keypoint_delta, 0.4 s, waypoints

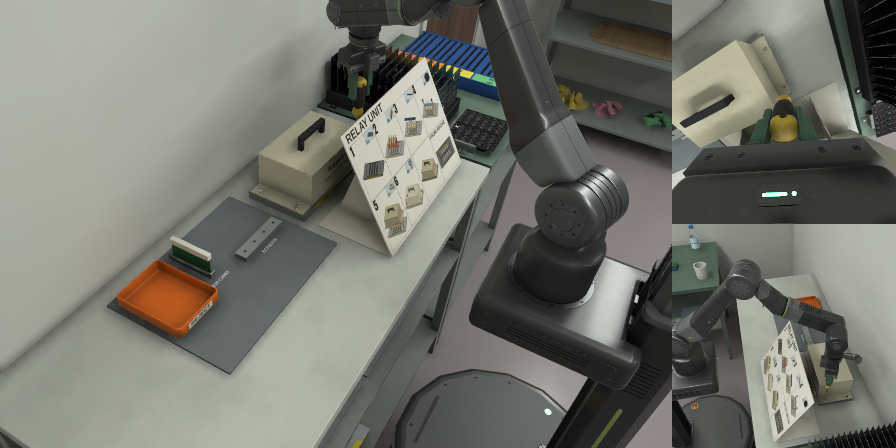R 96 738 1285, 1 100 0, 79 0 61, 31. Base. Camera 934, 4 68 74, 100 -5 0

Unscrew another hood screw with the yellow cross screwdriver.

R499502498539499489461500511 B500500500
